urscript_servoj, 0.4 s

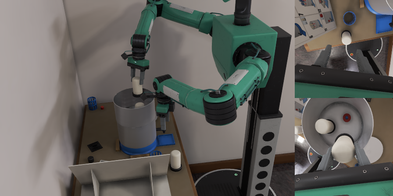R joints 108 28 -108 106 -83 67 -149, 570 -49 397, 15 14 -98, 71 -71 0, 48. L joints 95 55 -105 125 -94 79 -132, 464 231 308, 0 -1 -100, -38 -93 0, 58. Torso joints 813. Base. Camera 600 1412 1150, -5 -86 -51, -99 9 -6
servoj([1.8873, 0.4929, -1.8808, 1.8521, -1.4544, 1.1700, -2.6020]) # right
rq_move(143) # right
servoj([1.6551, 0.9549, -1.8342, 2.1763, -1.6444, 1.3773, -2.3040]) # left
rq_move(120) # left
set_torso([0.813])
set_base([0.000, 0.000, 0.0000])

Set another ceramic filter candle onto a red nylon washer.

servoj([1.7866, 0.4699, -1.9670, 1.8470, -1.5844, 1.0597, -2.5564]) # right
rq_move(166) # right
servoj([1.6547, 0.9551, -1.8346, 2.1772, -1.6455, 1.3769, -2.3032]) # left
